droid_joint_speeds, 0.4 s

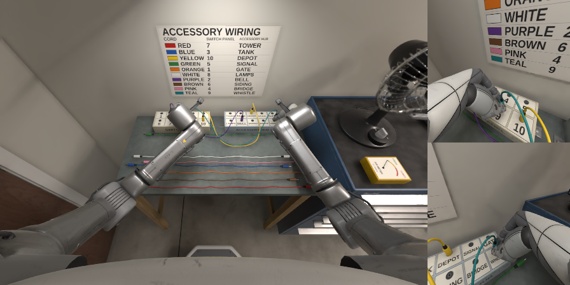R joints 20 24 -21 92 0 -65 87, 718 -293 79, 37 35 -86, 70 -72 1, 0, tips 17 39 134, 19 61 136, 7 49 68, -11 47 60. L joints 28 13 -37 88 -11 -74 103, 718 107 81, 36 -35 -86, -70 -72 0, 0, tips 17 -41 135, 18 -63 136, 7 -48 68, -11 -46 60. Torso joints 855. Base. Head 0 54. Camera 128 -1 703, 58 0 -81, 0 -100 0

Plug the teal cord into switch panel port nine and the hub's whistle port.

[-0.01, -0.02, -0.01, -0.06, -0.03, 0.07, 0.01, 1.00, 0.002, 0.012, -0.006, 0.003, -0.010, -0.008, -0.002, 0.000, 0.000, -0.003, -0.001, 0.001, -0.02, -0.01, -0.01, -0.05, -0.03, 0.06, 0.02, 0.99, 0.001, -0.017, -0.010, 0.004, 0.017, -0.012, 0.000, 0.000, 0.000, 0.000, 0.000, 0.000, 0.000, 0.000, 0.000, 0.000, 0.00, 0.00]
